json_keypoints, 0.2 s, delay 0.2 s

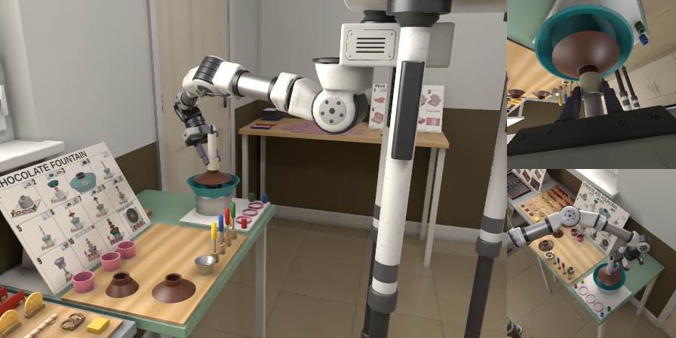R 672 -303 187, -53 34 -78, -54 -84 0, 36. Base. Camera 176 947 562, 26 -92 -29, -96 -27 0
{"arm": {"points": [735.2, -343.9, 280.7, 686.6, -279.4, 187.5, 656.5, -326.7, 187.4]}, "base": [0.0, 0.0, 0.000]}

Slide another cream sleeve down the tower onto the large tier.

{"arm": {"points": [735.7, -344.2, 280.4, 690.9, -273.8, 187.4, 653.4, -332.6, 187.1]}}
